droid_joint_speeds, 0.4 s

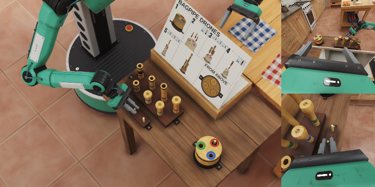R joints 1 38 -10 125 -148 65 11, 548 -276 52, 69 25 -67, 34 -94 0, 14. L joints 62 32 -27 86 101 -81 126, 693 153 380, 18 -89 -42, -96 -8 -25, 110. Torso joints 567. Camera 1273 -771 1952, -36 27 -89, 68 74 -5

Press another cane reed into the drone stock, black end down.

[0.03, 0.02, 0.02, 0.04, 0.03, 0.06, 0.02, 1.00, 0.00, 0.00, 0.00, 0.00, 0.00, 0.00, 0.00, 0.00, 0.000]
